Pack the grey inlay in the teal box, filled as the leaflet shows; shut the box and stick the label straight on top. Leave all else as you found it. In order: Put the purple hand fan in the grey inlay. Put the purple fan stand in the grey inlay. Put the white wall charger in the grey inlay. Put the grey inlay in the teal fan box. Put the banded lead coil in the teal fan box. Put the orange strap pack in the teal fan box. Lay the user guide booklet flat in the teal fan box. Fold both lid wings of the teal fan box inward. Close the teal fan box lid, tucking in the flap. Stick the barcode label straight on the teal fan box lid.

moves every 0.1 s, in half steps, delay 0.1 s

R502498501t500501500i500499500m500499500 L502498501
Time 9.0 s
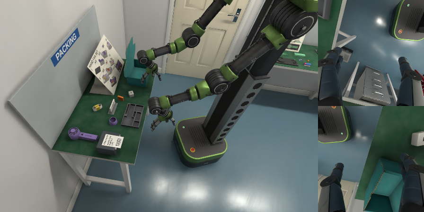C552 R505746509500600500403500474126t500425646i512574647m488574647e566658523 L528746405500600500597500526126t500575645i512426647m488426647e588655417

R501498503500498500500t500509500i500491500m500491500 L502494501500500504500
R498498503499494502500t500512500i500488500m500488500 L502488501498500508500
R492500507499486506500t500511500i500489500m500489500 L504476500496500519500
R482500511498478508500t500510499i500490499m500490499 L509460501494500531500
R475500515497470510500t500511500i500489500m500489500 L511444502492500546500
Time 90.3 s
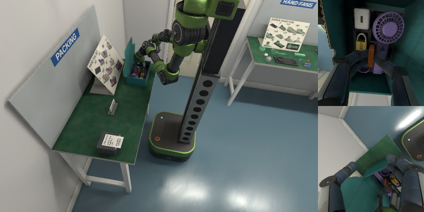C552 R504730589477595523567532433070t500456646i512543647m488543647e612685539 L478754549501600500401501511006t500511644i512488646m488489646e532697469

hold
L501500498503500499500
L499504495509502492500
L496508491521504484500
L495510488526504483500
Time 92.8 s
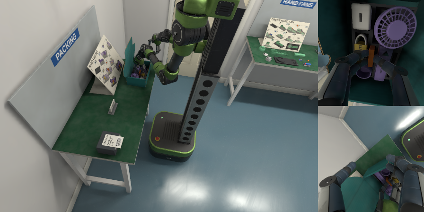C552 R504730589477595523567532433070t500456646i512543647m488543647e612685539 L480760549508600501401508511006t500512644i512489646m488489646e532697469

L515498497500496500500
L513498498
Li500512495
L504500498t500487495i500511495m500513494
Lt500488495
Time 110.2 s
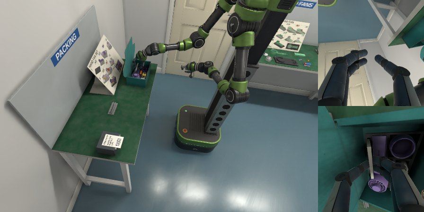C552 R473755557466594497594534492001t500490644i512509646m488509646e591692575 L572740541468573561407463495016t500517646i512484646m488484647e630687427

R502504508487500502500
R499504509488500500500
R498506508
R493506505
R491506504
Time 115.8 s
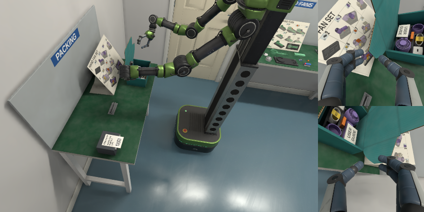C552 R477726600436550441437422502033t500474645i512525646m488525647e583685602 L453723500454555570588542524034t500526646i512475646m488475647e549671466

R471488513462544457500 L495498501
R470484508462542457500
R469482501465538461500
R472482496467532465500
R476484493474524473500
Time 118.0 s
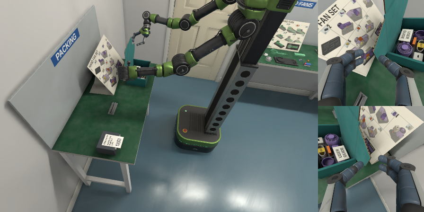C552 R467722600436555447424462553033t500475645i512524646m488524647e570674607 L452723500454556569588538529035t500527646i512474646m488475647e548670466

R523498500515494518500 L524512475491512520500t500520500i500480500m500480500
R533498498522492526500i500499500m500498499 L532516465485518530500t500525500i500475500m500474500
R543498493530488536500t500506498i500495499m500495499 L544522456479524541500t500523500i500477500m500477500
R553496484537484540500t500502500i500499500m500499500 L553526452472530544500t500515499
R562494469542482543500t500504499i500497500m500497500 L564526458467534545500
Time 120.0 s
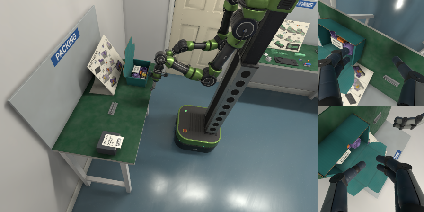C552 R516729544415525454515428432024t500479645i512520647m488520647e646699590 L506734494475592530506532405100t500559645i512443647m488442647e600699477

R558520404541478540500 L528490560454532496500
R551516416537480535500 L522492557461528496500
R538510439526486527500 L517494542471520497500
R527506458518490517500 L513496529480514498500
R514502476510494510500 L507498516
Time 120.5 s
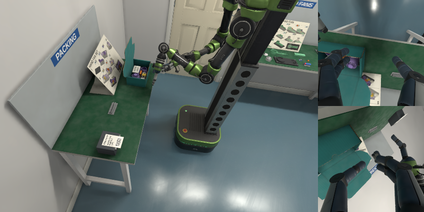C552 R526732527416517449539453421024t500479645i512520647m488520647e646699595 L510732504481598507488505401100t500559645i512443647m488442647e599699482

hold
hold
R502500501
hold
hold
hold
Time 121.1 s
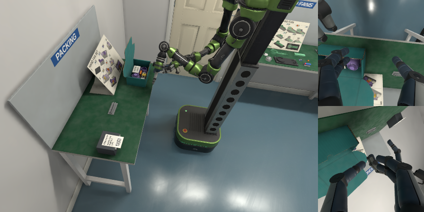C552 R526733526416516448541456420024t500479645i512520647m488520647e645699595 L510732505481598506486504401100t500559645i512443647m488442647e599699483

hold
R500500500 L501500498
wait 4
B504494500
B511482500
B519470500
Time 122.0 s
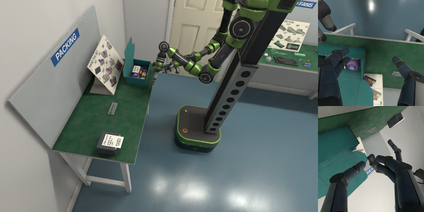C552 R526733527416516448541456420024t500479645i512520647m488520647e644699598 L510732505481598507486504401100t500559645i512443647m488442647e597699486

B525460499
B530453499
B533448499
B533448499
B531451499
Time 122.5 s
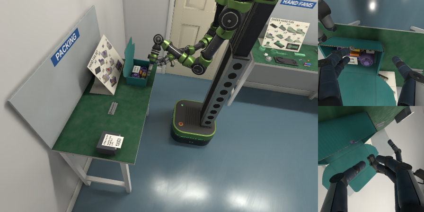C552 R513733554416516448540455420024t500479645i512520647m488520647e632699625 L498733532482598506486504401100t500559645i512443647m488442647e585699513

B526458500
B521467500
B514478500
B507490499
hold
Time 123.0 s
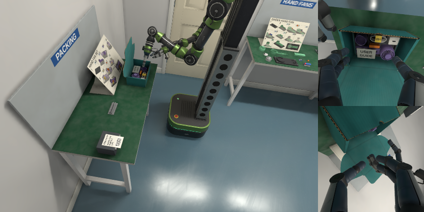C552 R505733574416516448540455420024t500479645i512520647m488520647e624699642 L489733552482598506486503401100t500559645i512443647m488442647e578699529

hold
hold
hold
hold
hold
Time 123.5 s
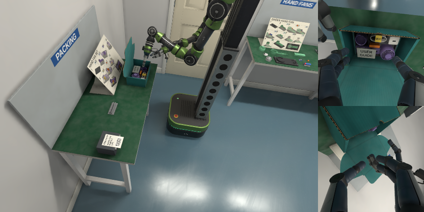C552 R505733572416516448540456420024t500479645i512520647m488520647e624699641 L489733551481598506486504401100t500559645i512443647m488442647e577699529

hold
hold
hold
hold
hold
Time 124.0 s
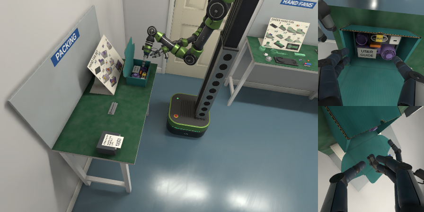C552 R505733573416516448540456420024t500479645i512520647m488520647e624699641 L489733551481598506486504401100t500559645i512443647m488442647e577699529

hold
L494504503
L485510505
L465524512
L448536518
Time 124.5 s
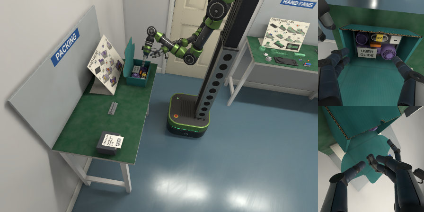C552 R505733573416516448540455420024t500479645i512520647m488520647e624699641 L487734552481598506486504401100t500559645i512443647m488442647e575698530

L432548525
L426556529500500500500
L432558525499500497500
L445558519499500495500
L465552512500500493500
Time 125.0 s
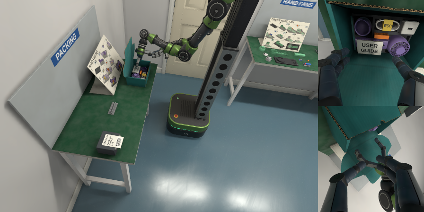C552 R505733573416516449540455420024t500479645i512520647m488520647e624699641 L473745557483598506486503401100t500559645i512443647m488442647e562693536

L481546505500500493500
L493536500500500493500
L498524499
L500512500
hold
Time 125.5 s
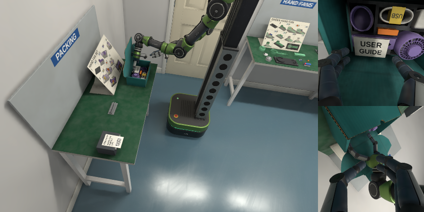C552 R505733573416516448540455420024t500479645i512520647m488520647e624699641 L469754558488599505486503401100t500559645i512443647m488442647e557691538

hold
hold
L501500498
L501504498499502497500
L501508498499502495500
L500510500500502493500
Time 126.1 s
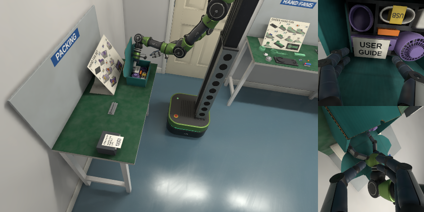C552 R505733573416516448540455420024t500479645i512520647m488520647e624699641 L469755558490599505486503401100t500559645i512443647m488442647e556690538

L500514500499500490500
L500516500499500490500
L500518500
L502516501500500496500
L502516501500500496500
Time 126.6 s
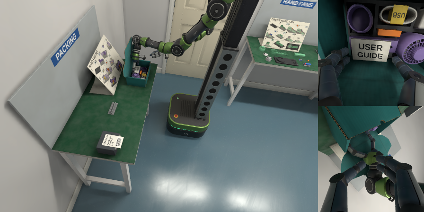C552 R505733573416516448540455420024t500479645i512520647m488520647e624699641 L469758558495600504486503401100t500559645i512443647m488442647e552688539

L502512501
L501510498499500497500
L503506499
hold
hold
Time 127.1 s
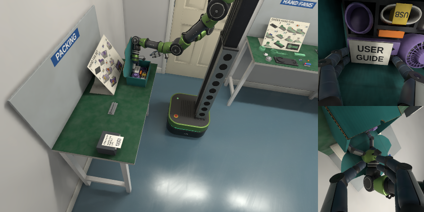C552 R505733573416516448540455420024t500479645i512520647m488520647e624699641 L469761558497600504486504401100t500559645i512442647m488442647e551687540

hold
Lt500494500i500505500m500504499
hold
Lt500494500i500505500m500504500
Lt500494500i500506500m500505500
L501500498
Li500503500m500503500
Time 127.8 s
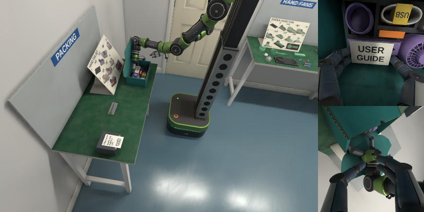C552 R505733573416516448540455420024t500479645i512520647m488520647e624699641 L469761558497600504486504401088t500552645i512447646m488448646e551687540

Lt500493501i500506501m500505501
Lt500488500i500509501m500509500
Li500510501
Lt500488500i500511501m500511500
Lt500489500
Lt500491500i500509500m500510500
Lt500492500
Lm500509500
Li500508501m500508501
Lt500493501i500507501m500507501
L503496499t500494501i500506501m500506501
L503494499t500494500i500507501m500507500
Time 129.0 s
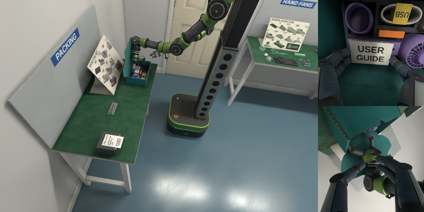C552 R505733573416516448540455420024t500479645i512520647m488520647e624699641 L469761558497600504486504401086t500551645i512447646m488448647e551687540

L503488499499500502500t500491500i500509501m500509500
L503480499500500504500t500488500i500510501m500511500
L504470500500500507500m500510500
L504460500501498510500
L509446501501498514500i500509500m500509500
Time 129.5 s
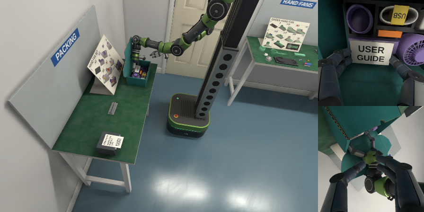C552 R505733573416516448540455420024t500479645i512520647m488520647e624699641 L469757558495600504486503401086t500551645i512448647m488449647e553689539

L513436498503498518500
L514434496508496518500
L515440495516494516500
L513452494526488511500
L514466492536482505500
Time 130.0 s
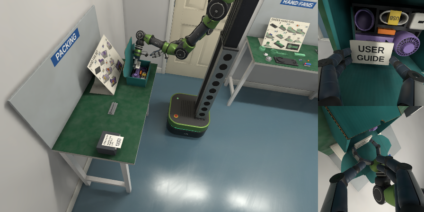C552 R505733573416516448540455420024t500479645i512520647m488520647e624699641 L471744558482598510488508401086t500551645i512448647m488449647e562694535

L512478491546478501500
L513488489551474500500
L513492489554474499500t500489500i500508500
L513492489555474497500
L513492489555474497500
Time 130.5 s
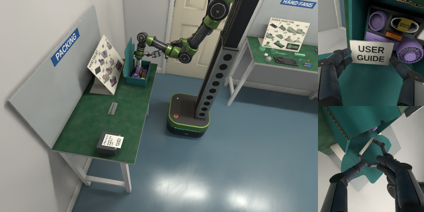C552 R505733573416516448540455420024t500479645i512520647m488520647e624699641 L473741557477589539505541409086t500551645i512448647m488449647e568697527

L512492491555472497500
R495500497 L512494491555472497500t500490500m500508500
R488502493 L512494491555472497500
R472504484 L514496492555474497500i500507500
R460506477 L514496492555474497500
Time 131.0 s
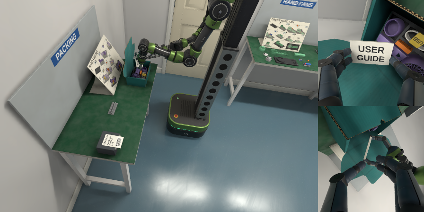C552 R503733572416516448540456420024t500479645i512520647m488520647e622700640 L475739556468568566522573435086t500551645i512448646m488449646e575699522

R449508473 L513496494549476499500
R449510473 L511496493544478500500
R459508479 L509496496532484500500
R472504484 L508498498522490499500
L504496500512496500500t500491500
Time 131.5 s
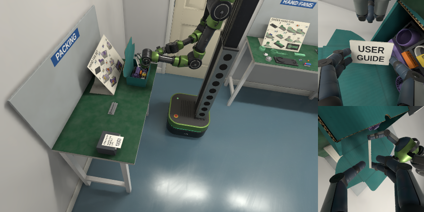C552 R493735567416516448540456420024t500479645i512520647m488520647e614701633 L477738555457545579531589466086t500551645i512448646m488449646e582700520

R495500497
hold
hold
hold
R500498500
R497500498
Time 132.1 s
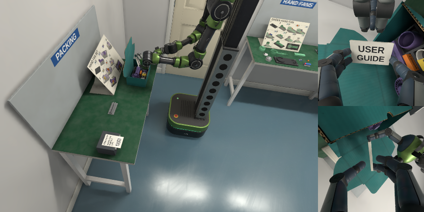C552 R492735566416516448540456420024t500479645i512520647m488520647e613701632 L477738555457542580531590470086t500551645i512448646m488449646e582700520

R491500495
R487502490497500501500
R482502487
R479504485t500503500i500497500m500497500
R475504483t500504499i500497499m500496499
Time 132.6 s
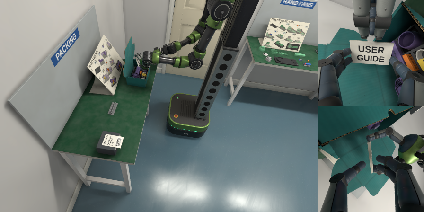C552 R488736564416515448540455421023t500479645i512520647m488520647e610701630 L477738555457542580531590470086t500551645i512448646m488449646e582700520

R475504483t500503500i500497500m500497500
R479504488t500505499i500496499m500496499
R486502492t500510497i500492498m500492498
Rt500502500i500499500m500498500
Rt500497501i500502501m500502501
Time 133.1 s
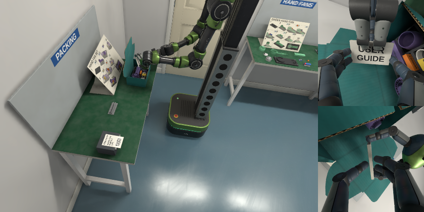C552 R484737561416516448540455421007t500488643i512513645m488512645e606701626 L477738555457542580531590470086t500551645i512448646m488449646e582700520

Rt500494502
Rt500502501i500497501m500497501
hold
Ri500495500m500495500
Rt500505500i500494500m500494500
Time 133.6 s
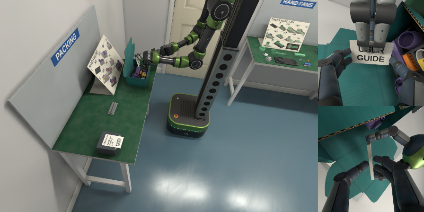C552 R484737561416516448540455421007t500487645i512512647m488511647e606701626 L477738555457542580531590470086t500551645i512448646m488449646e582700520

Rt500505500i500494500m500494500
Rt500499500i500494500m500499500
Rt500504498i500497498m500496498
Rt500512494i500492495m500491495
Rt500519490i500488493m500486493
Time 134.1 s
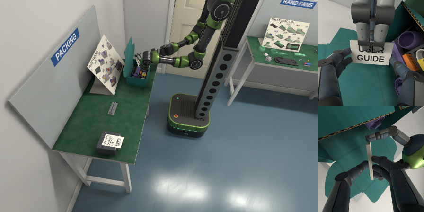C552 R484737561416516448540455421003t500489645i512509647m488509647e606701626 L477738555457542580531590470086t500551645i512448646m488449646e582700520

Rt500519490i500486493m500486493
hold
R502498501t500517492
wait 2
Lt500496500i500503500m500504500
Lt500501500i500501500m500501500
Lt500502500i500499500m500498500
Lt500503500i500497500m500497500
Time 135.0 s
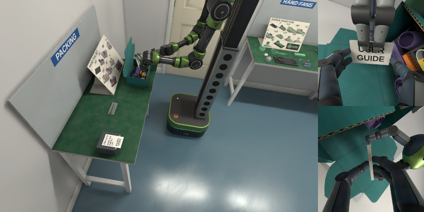C552 R484737561416516448540455421001t500490644i512509646m488509646e606701626 L477738555457542580531590470088t500553645i512447646m488448646e582700520

Lt500503500i500496500m500496500
Lt500508500i500492500m500493500
Li500494500
Li500497500
hold
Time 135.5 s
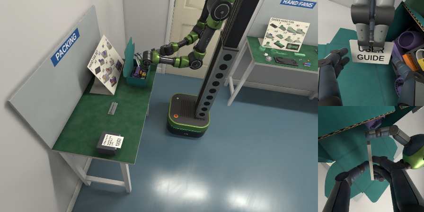C552 R484737561416516448540455421001t500490644i512509646m488509646e606701626 L477738555457542580531590470104t500561645i512440646m488441646e582700520

hold
L504498498
L506496494
L511490485
L516484477
L520480461501498498500
L519476447504494498500
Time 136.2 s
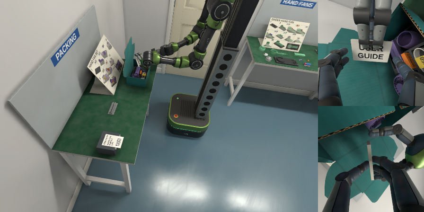C552 R484737561416516448540455421001t500490644i512509646m488509646e606701626 L479736552457542580532590470104t500561645i512440646m488440646e584700519

R502498501502498501500 L509472424509488492500t500491500i500509500m500509500
R500498500507496500500 L493472404517478487500t500498500i500502500m500502500
R497498501517490498500 L477474385524470482500t500494501i500505501m500505501
R493498500528486495500 L468476373529464478500t500495500i500506500m500505500
R491496499541480494500 L463476368531460474500t500495500i500505500m500505500
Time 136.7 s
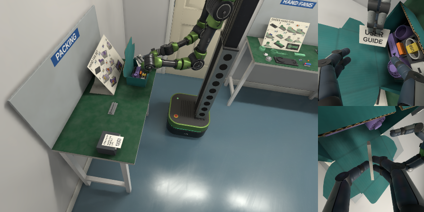C552 R484737561418519446543459419001t500490644i512509646m488509646e605701626 L478731533449538577542589484094t500556646i512445647m488445647e580700516

R487494499549474491500 L461474364531458474500t500496500i500504500m500504500
R487494499556470491500 L463476372530460476500t500499500m500501500
R485492498559470490500 L468478384526464478500t500494500i500505500m500504500
R485494498561470491500 L474482409522472483500t500497500i500503500m500503500
R486494496561470491500 L483486434514480487500t500496500i500503500m500503500
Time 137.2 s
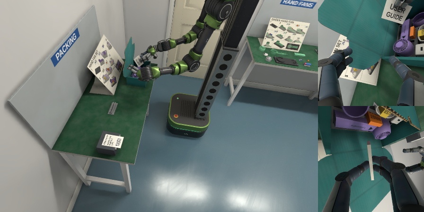C552 R481737560431546444557487419001t500490644i512509646m488509646e601700624 L469726505434532568558580518081t500549646i512451647m488451647e570696506

R485494498561468491500 L490490462509488492500t500497500i500503500m500503500
R485494498562468489500 Lt500489500i500511500m500511500
R485494498562468489500 Lt500488500i500512500m500512500
R486494496562470489500 Lt500488500i500512500m500512500
R486494496561470491500 Lt500488500i500512500m500512500
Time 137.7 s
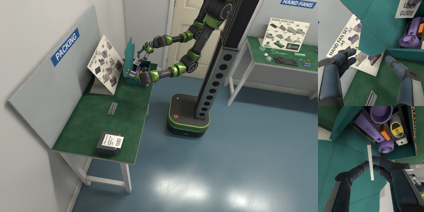C552 R477737560447573457575516435001t500490644i512509646m488509646e592698618 L467725498431531565560575527060t500538646i512462647m488462647e568695503

R487494495561470491500 L502498501t500490500i500512500m500512500
R487496495562468489500 Lt500496499i500503499m500503499
R485496494562468489500 Lt500497500i500503500m500503500
R487498495559470490500 Lt500497500i500502500m500502500
R487502495556472491500 Lt500493498i500506499m500506499
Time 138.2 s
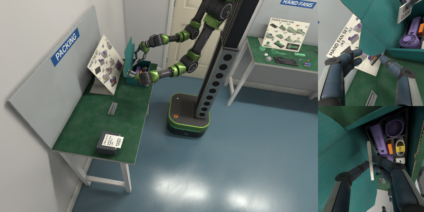C552 R474737559460590484588533466001t500490644i512509646m488509646e582694610 L467725498431531565560575527040t500528645i512472646m488471646e568695503

R490516497546476492500 Lt500499500i500501500m500501500
R494534499534482494500 Lt500495499i500504499m500504499
R497552501520490498500 Lt500502501i500500501m500500501
R500562500
R502562501
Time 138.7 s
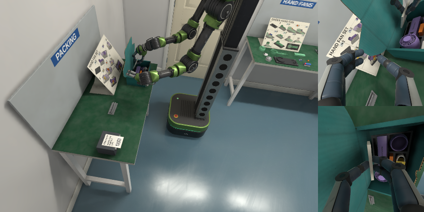C552 R472743559465594505593535488001t500490644i512509646m488509646e577691605 L467725498431531565560575527031t500524645i512476646m488475646e568695503

R503548502
R503530502
hold
hold
hold
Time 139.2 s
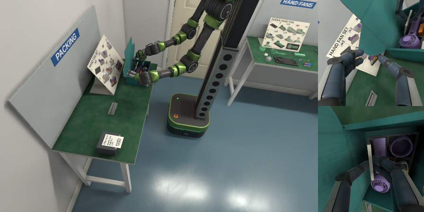C552 R472751559465594505593535489001t500490644i512509646m488509646e577691605 L467725498431531565560575527034t500526645i512475647m488475647e568695503

hold
hold
Rt500516492m500485493 L502496504
R501498503
hold
L502498504
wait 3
R502498501501498498500
R503502499506496494500
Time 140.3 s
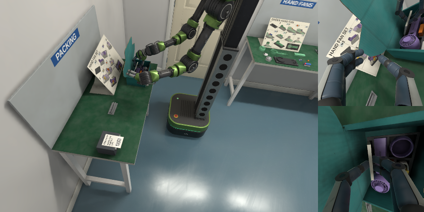C552 R472752559465594505593535489001t500490644i512509646m488509646e577691605 L467725498431531565560575527034t500526645i512475647m488475647e568695503

R504506498510496494500
R504508498512498495500
R504510498
R504508500
R503506499502500501500
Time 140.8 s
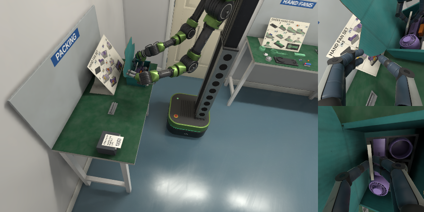C552 R472753558468594510594533492001t500490644i512509646m488509646e574689602 L467725498431531565560575527034t500526645i512475647m488475647e568695503

R502504497
R501502494497500501500
R501502498493500500500
R501504505490500501500
R501506510487500502500
